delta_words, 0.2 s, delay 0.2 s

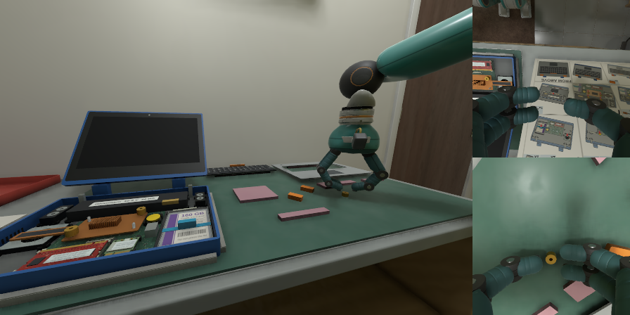R 253 138 344, 0 100 0, -90 0 43, 18, tips 0 -18 130, 12 17 131, -12 17 130. L -400 -86 84, -1 100 0, -97 -1 -25, 24, tips 0 22 129, 12 -20 131, -12 -20 130. Base. Camera 163, 0 18 98, 100 0 0

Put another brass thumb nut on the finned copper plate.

R right 3 down 5 near 1 tipaway 0 open 1t500500500i500500500m500500501 L right 0 close 1t500501500i500500500m500500500 B500500500
